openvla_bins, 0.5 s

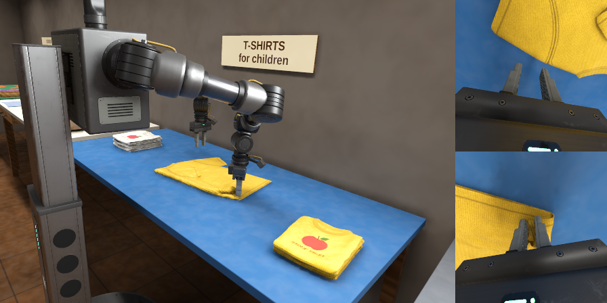R 44 162 1242, -4 95 30, -12 29 -95, 14. L -143 -40 1632, -5 95 30, -72 18 -67, 33. Base. Camera 544, 5 -95 -30

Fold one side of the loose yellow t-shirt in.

128 128 128 128 128 128 12 128 128 128 128 128 128 79 128 128 128
